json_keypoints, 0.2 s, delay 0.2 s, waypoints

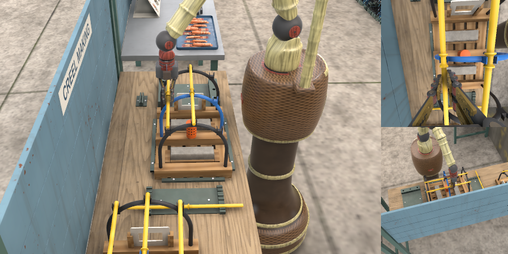R 558 181 293, 0 1 -100, -100 1 0, 12. Base. Camera 532 1703 1324, -4 -79 -61, -100 4 1
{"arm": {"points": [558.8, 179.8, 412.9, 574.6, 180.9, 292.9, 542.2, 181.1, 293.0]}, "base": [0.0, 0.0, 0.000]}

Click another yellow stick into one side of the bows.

{"arm": {"points": [559.4, 182.0, 392.9, 568.8, 182.9, 272.8, 548.3, 183.1, 273.0]}, "base": [0.7, -0.2, 0.000]}
